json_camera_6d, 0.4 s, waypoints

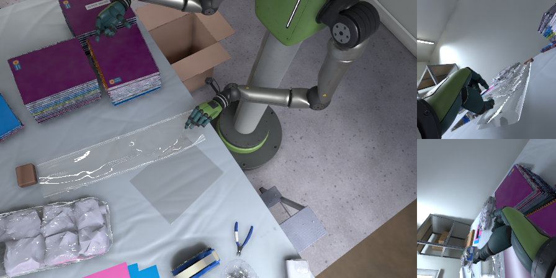R -330 -367 1105, 37 82 -44, -91 41 -1, 72, tips 15 -12 123, 16 105 124, 6 43 74, -10 40 66, -22 39 60. L -72 -51 1230, -63 74 22, 32 -1 95, 16, tips 15 -25 124, 15 -68 125, 7 -44 74, -10 -40 66, -21 -39 60. Camera 1163, 9 -39 -92
{"right": {"position": [-0.330, -0.367, 1.105], "rotation": [-0.173, -0.409, -0.896, -0.913, 0.409, -0.010], "gripper": 0.072, "thumb": [0.015, -0.012, 0.123], "index": [0.016, 0.105, 0.124], "middle": [0.006, 0.043, 0.074], "ring": [-0.010, 0.040, 0.066], "little": [-0.022, 0.039, 0.060]}, "left": {"position": [-0.072, -0.051, 1.230], "rotation": [-0.707, -0.669, 0.229, 0.319, -0.014, 0.947], "gripper": 0.016, "thumb": [0.015, -0.025, 0.124], "index": [0.015, -0.068, 0.125], "middle": [0.007, -0.044, 0.074], "ring": [-0.010, -0.040, 0.066], "little": [-0.021, -0.039, 0.060]}}

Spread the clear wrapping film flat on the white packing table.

{"right": {"position": [-0.330, -0.367, 1.105], "rotation": [-0.173, -0.409, -0.896, -0.913, 0.409, -0.011], "gripper": 0.072, "thumb": [0.015, -0.012, 0.123], "index": [0.016, 0.106, 0.124], "middle": [0.006, 0.043, 0.074], "ring": [-0.010, 0.040, 0.066], "little": [-0.022, 0.039, 0.060]}, "left": {"position": [-0.085, -0.080, 1.236], "rotation": [-0.768, -0.610, 0.197, 0.283, -0.047, 0.958], "gripper": 0.016, "thumb": [0.015, -0.025, 0.124], "index": [0.015, -0.067, 0.125], "middle": [0.007, -0.044, 0.074], "ring": [-0.010, -0.040, 0.066], "little": [-0.022, -0.039, 0.059]}}
